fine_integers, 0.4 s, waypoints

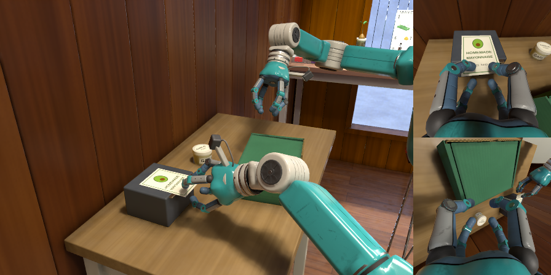R 504 -158 153, 19 56 -81, 83 34 43, 40, tips 0 -27 123, 26 0 123, 0 26 123, -26 0 123. L 652 127 78, 78 -42 -46, 0 -73 68, 34, tips 0 24 123, 24 0 123, 0 -23 123, -24 0 123. Base. Camera 537 741 486, 13 -90 -42, -99 -14 -2
50411,-15826,15315,-14697,-24650,-9196,3967,0,-2660,12306,2623,0,12293,0,2647,12296,-2647,0,12271,65210,12696,7772,21958,4213,10611,3408,0,2412,12280,2398,0,12299,0,-2335,12312,-2433,0,12292,0,0,0

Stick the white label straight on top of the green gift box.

50390,-15843,15385,-14695,-24650,-9199,3998,0,-2668,12284,2658,0,12303,0,2682,12306,-2681,0,12281,66251,12388,7763,22016,4095,10583,2092,0,1773,12280,1646,0,12303,0,-1562,12315,-1817,0,12293,-61,0,0
